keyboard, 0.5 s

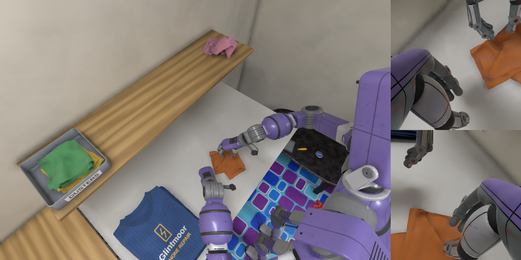R 165 967 486, -2 100 -7, -99 -1 15, 23, tips 15 28 124, 21 65 125, 4 65 125, -13 66 121. L 70 962 354, 8 100 6, 27 3 -96, 26, tips 15 -26 125, 21 -67 126, 4 -67 126, -13 -68 122. Base. Camera 1826, 0 83 56, 100 0 0

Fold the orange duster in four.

R> a17 f5 s35 i1 q14 x1 L> a25 r1 s32 e4 x1
